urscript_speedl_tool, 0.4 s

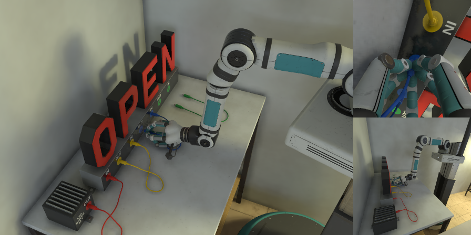R -109 1075 1023, -91 25 34, 1 -78 62, 7, tips 0 -13 143, 11 -4 143, 6 9 143, -6 9 142, -11 -3 143. Base. Camera 1117, 0 70 72, 100 0 0

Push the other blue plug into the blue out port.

speedl(in_tool([0.003, 0.006, 0.025, 0.00, 0.00, 0.00]), a=5)
rq_move(255)
set_thumb([0.000, 0.000, 0.000])
set_index([0.000, 0.000, 0.000])
set_middle([0.000, 0.000, 0.000])
set_ring([0.000, 0.000, 0.000])
set_little([0.000, 0.000, 0.000])
set_base([0.000, 0.000, 0.000])
